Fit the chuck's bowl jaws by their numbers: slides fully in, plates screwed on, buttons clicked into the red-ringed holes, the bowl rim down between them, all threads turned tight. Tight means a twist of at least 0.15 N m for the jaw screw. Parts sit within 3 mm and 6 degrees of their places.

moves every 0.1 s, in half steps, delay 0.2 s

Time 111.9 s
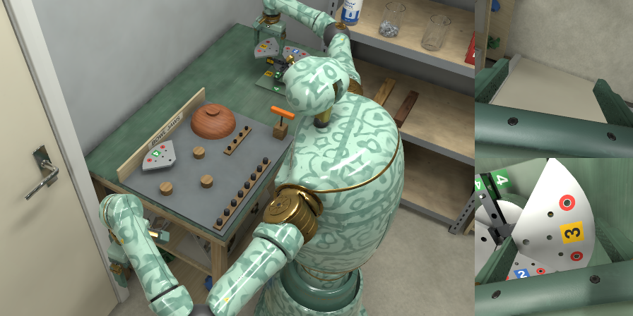C548 R540768638499600500414499551098e594720589 L444758391500600500461499408110e487732341

R505516496
hold
hold
hold
R502500499
R500504497
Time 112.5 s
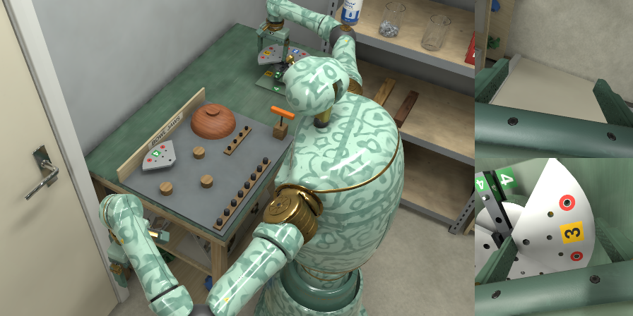C548 R542772636499600500414499551098e597721589 L444758391500600500461499408110e487732341

R502508499
R500510500
R500510500
R502508499
R502502499
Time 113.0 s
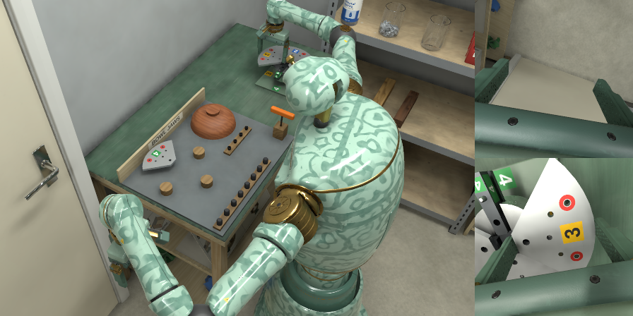C548 R542775636499600500414500551098e597721589 L444758391500600499461499408110e487732341

hold
hold
R500498500
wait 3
R502500499500500500510
R502500499500500500509
hold
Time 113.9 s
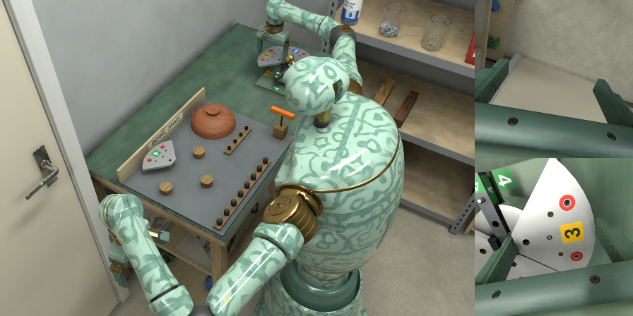C548 R542775636499600500414500551101e597722589 L444758391500600500461499408110e487732341

hold
R500496500
R500486500
R497472497500496500500
R490454485500482500500
R477446469500466500500
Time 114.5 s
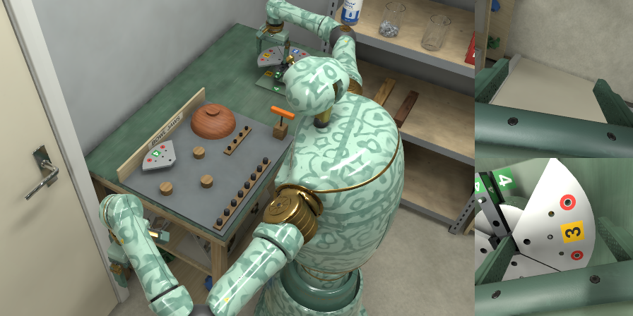C548 R542774636499600500414500551107e597721589 L444758391500600499461499408110e487732341

R454460444500448500500
R438482421500438500500
R429494411500436500500
R428498409500438500500
R428500409497438500500
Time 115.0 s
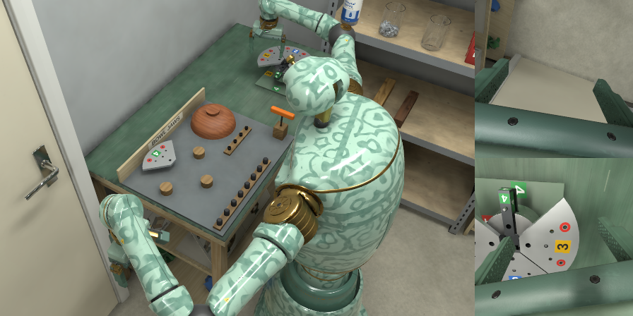C548 R534765625499600500402499519107e595720589 L444758391500600499461499408110e487732341

R428500409497436500500
R428500409500436500500
R429500408500438500500
R431500409498438501500e439492498
R429498411498438501500
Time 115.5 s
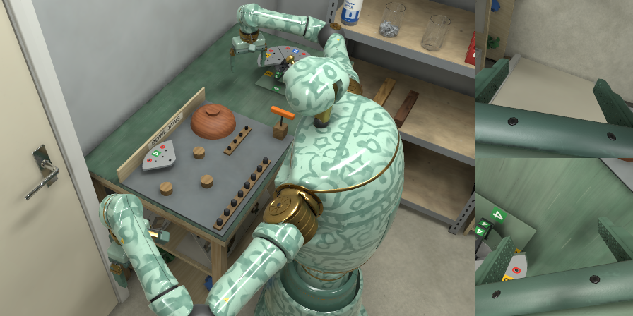C548 R513765599500600500409500458107e582720590 L444758391500600499461499408110e487732341

R429498411500438500500
R428500409500438500500
R428500409498438501500
R429500411498438501500
R429502411500438500500
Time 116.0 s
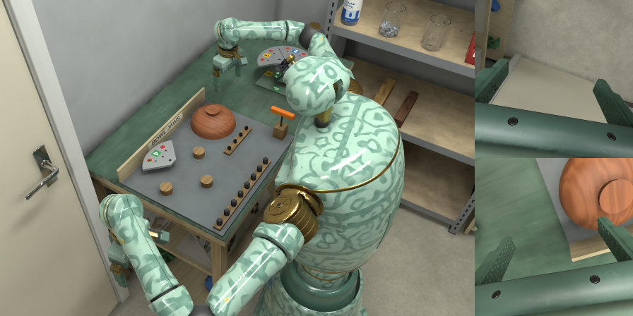C548 R496765578500600500442500419107e567719588 L444759391500600499461499408110e487732341

R429504411500438500500
R429508411500438500500
R429512411500438500500
R429516411498438501500
R432520411498438501500
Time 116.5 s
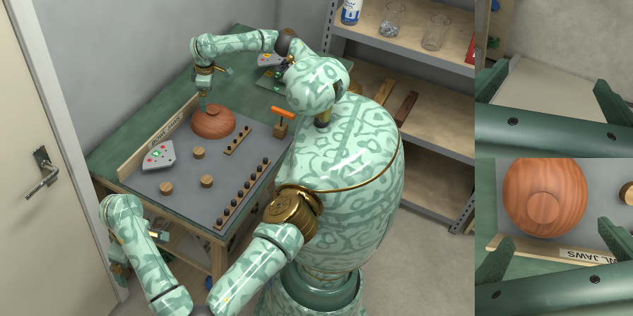C548 R478766555501600500494500400107e545721579 L444759391500600499461499408110e487732341

R430520412500438503500
R430522412501438502500e427534420
R430522412501438502500
R432522414500438500500
R437520420500442503500
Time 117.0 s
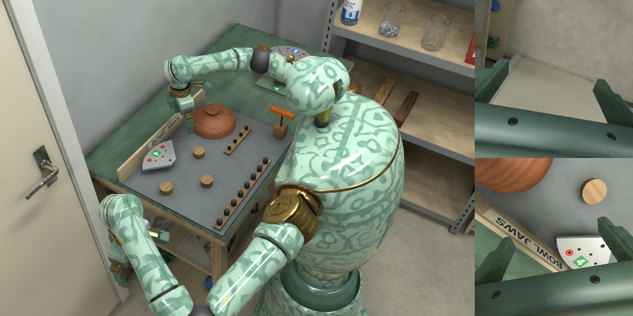C548 R460771532501600500549499413107e524727561 L444758391500600499461499408110e487732341

R444516429500450503500
R459512451501464502500
R474508472501478502500
R488502489
R496500498500498503500
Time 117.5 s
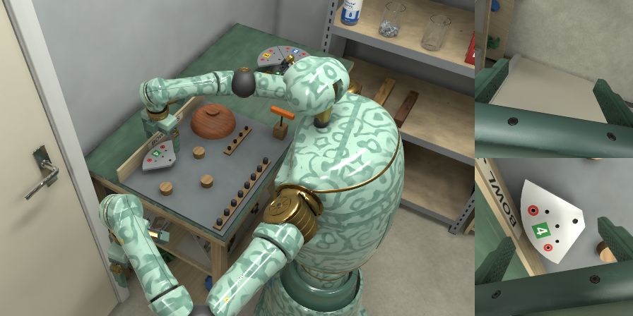C548 R445776512501600500584499445107e511731538 L444759391500600499461499408110e487732341

hold
hold
R512506495
R524514488
R539526478
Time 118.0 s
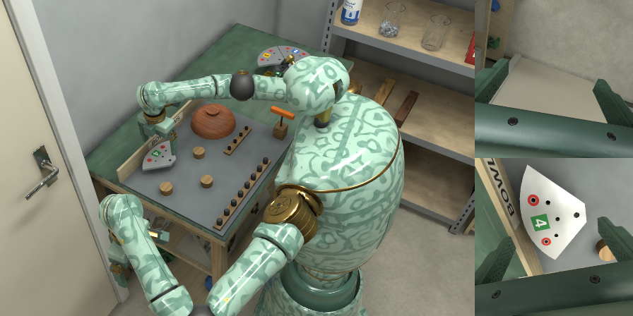C548 R443777510500600500586500449107e511732536 L444759391500600500461499408110e487732341

R547534472
R541536477
R525534487499500498500
R512528493
R505524496
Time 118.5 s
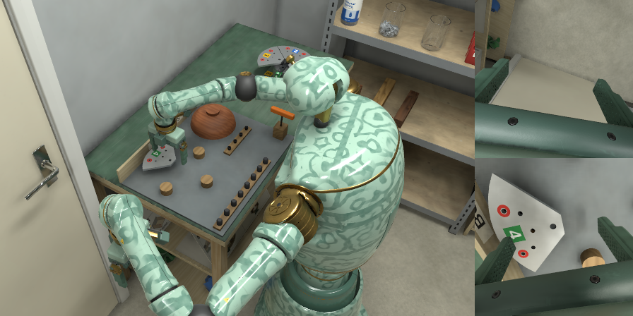C548 R452783505499600500586501449107e514738542 L444759391500600500461500408110e487732341

R506512498
R509504495
R512504493
R513504494
R513504494
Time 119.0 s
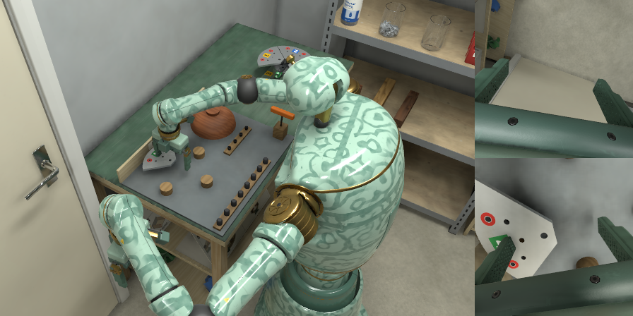C548 R454788504499600500586501448108e515741543 L444758391500600500461499408110e487732341

R513502494
R509496495
R502486499
R486472509
R473464517
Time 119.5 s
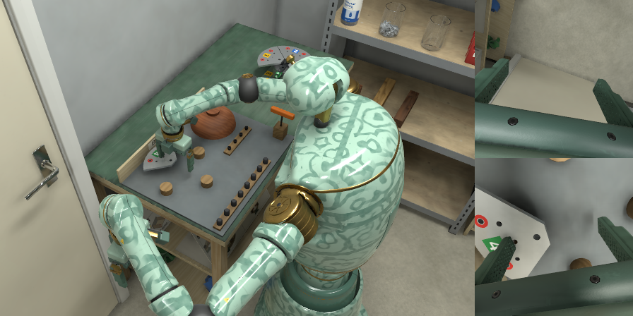C548 R456788503499600500586501449107e516741544 L444759391500600500461499408110e487732341

R461464525
R459472526
R468478521
R480486514
hold
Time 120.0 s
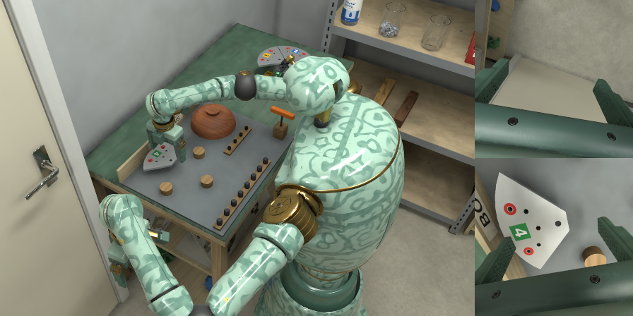C548 R448780508501600499586499449107e512734539 L444759391500600499461499408110e487732341

hold
hold
hold
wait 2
R501500502
hold
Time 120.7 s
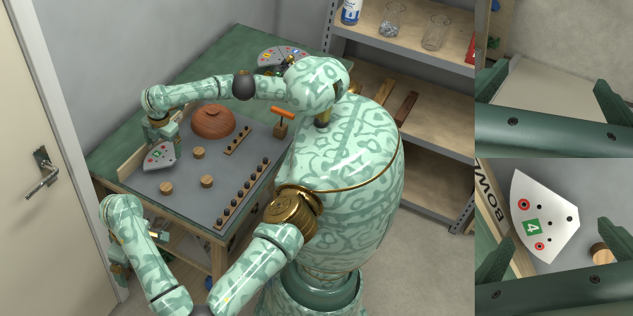C548 R446779509500600500586500449107e512733538 L444759391500600500461499408110e487732341

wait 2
R509504495
R518510490
R530518483500498500500
R538524477
R532528482500498500500
R520528489
